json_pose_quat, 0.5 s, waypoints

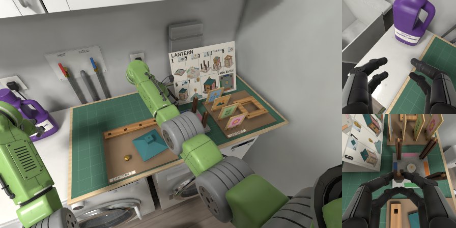R 676 -121 144, 10 -57 -82, -98 -19 1, 13, tips 18 -15 146, 18 14 146, -18 5 142, -18 -5 142. L 531 458 200, 41 40 -82, 70 -71 0, 50, tips 18 33 146, 18 -33 146, -18 -33 147, -18 33 146. Base. Camera 112 -13 712, 65 -12 -75, -17 -98 0
{"right": {"position": [0.676, -0.121, 0.144], "rotation": [0.195, 0.736, -0.605, 0.231], "gripper": 0.013, "thumb": [0.018, -0.015, 0.146], "index": [0.018, 0.014, 0.146], "middle": [-0.018, 0.005, 0.142], "ring": [-0.018, -0.005, 0.142]}, "left": {"position": [0.531, 0.458, 0.200], "rotation": [0.112, -0.882, -0.364, -0.277], "gripper": 0.050, "thumb": [0.018, 0.033, 0.146], "index": [0.018, -0.033, 0.146], "middle": [-0.018, -0.033, 0.147], "ring": [-0.018, 0.033, 0.146]}, "base": [0.000, 0.000, 0.000]}

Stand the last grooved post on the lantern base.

{"right": {"position": [0.676, -0.122, 0.134], "rotation": [0.193, 0.737, -0.604, 0.233], "gripper": 0.000, "thumb": [0.018, 0.008, 0.135], "index": [0.018, -0.018, 0.129], "middle": [-0.018, -0.016, 0.130], "ring": [-0.018, 0.016, 0.130]}, "left": {"position": [0.530, 0.459, 0.200], "gripper": 0.049, "thumb": [0.019, 0.032, 0.146]}}
